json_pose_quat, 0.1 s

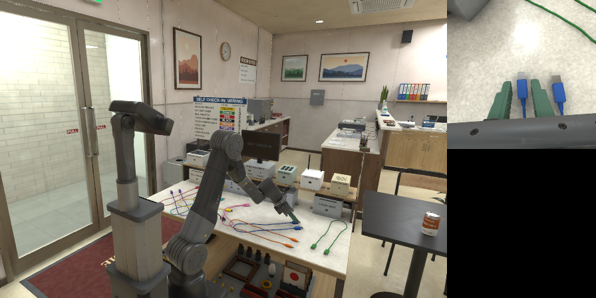R 587 -258 30, 39 -51 -77, -79 -61 0, 26. Base. Camera -555 -516 656, 83 50 -24, 51 -86 2
{"arm": {"position": [0.587, -0.258, 0.030], "rotation": [0.151, 0.845, -0.412, 0.306], "gripper": 0.026}, "base": [0.000, 0.000, 0.000]}

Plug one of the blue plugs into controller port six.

{"arm": {"position": [0.588, -0.259, 0.016], "rotation": [0.150, 0.845, -0.412, 0.307]}}
